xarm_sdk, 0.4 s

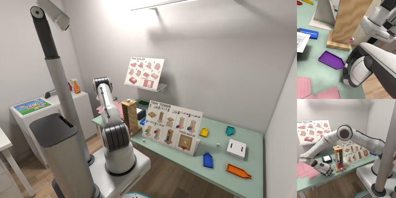R 354 454 809, 17 -7 -98, -37 -93 0, 13, tips 24 42 155, 25 91 157, 9 62 105, -14 57 94, -30 56 84. Base. Camera -230 -496 1561, 66 62 -42, 66 -75 -5
arm.set_servo_cartesian([354.3, 453.8, 809.3, -179.9, -10.5, -21.8])
arm.set_gripper_position(83)
arm.move_thumb(24.5, 41.8, 154.6)
arm.move_index(24.5, 91.4, 156.6)
arm.move_middle(8.8, 61.5, 104.9)
arm.move_ring(-14.1, 57.1, 94.1)
arm.move_little(-30.3, 55.7, 84.3)
base.move(0.0, 0.0, 0.0)

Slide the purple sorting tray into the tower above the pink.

arm.set_servo_cartesian([353.7, 454.2, 799.1, -180.0, -10.5, -21.8])
arm.set_gripper_position(37)
arm.move_thumb(24.5, 46.8, 154.6)
arm.move_index(25.5, 86.5, 156.6)
arm.move_middle(8.7, 61.8, 105.4)
arm.move_ring(-14.2, 57.3, 93.4)
arm.move_little(-29.9, 55.7, 84.5)
base.move(0.1, 0.1, 0.0)
